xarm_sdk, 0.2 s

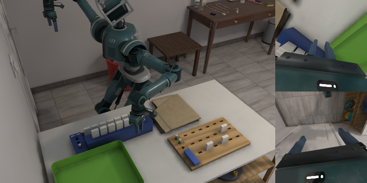R 381 -293 417, 0 0 -100, 0 100 0, 110. L 294 623 148, -1 5 -100, 92 38 0, 26. Base. Camera 842 1407 1141, -45 -65 -61, -83 56 0
right.set_servo_cartesian([381.0, -293.4, 416.8, 180.0, 0.0, 179.9])
right.set_gripper_position(850)
left.set_servo_cartesian([293.8, 622.5, 148.0, 179.7, -2.8, 112.4])
left.set_gripper_position(198)
base.move(0.0, 0.0, 0.0)

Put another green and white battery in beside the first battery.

right.set_servo_cartesian([380.9, -293.2, 417.1, 180.0, 0.0, 179.9])
left.set_servo_cartesian([246.8, 649.9, 144.2, 180.0, -2.1, 112.4])
base.move(-0.1, 0.0, 0.0)
